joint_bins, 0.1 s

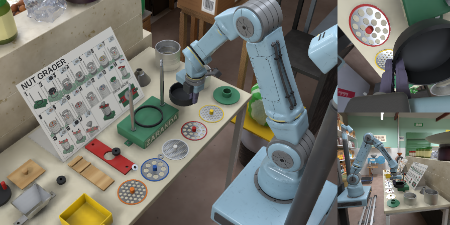R joints -3 20 -12 125 -2 40 -107, 449 -49 99, 1 0 -100, 99 -14 1, 3. Torso joints 505. Base. Camera -159 844 1091, 45 -55 -70, -78 -63 0

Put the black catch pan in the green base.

116 124 129 131 125 129 143 1 128 128 128 128
